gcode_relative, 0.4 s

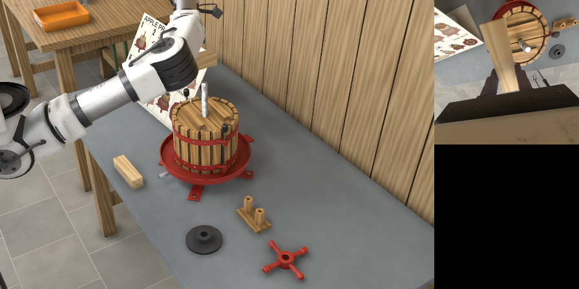R 769 216 361, -1 1 -100, -1 -100 -1, 35. Base. Camera 161 -899 1048, 42 67 -61, 85 -53 0

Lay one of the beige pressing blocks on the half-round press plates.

G91 G1 X-2.1 Y-2.8 Z-25.5 A-0.3 B-0.4 C0.0 S0.0
M100 (base) 0.3 0.4 0.0
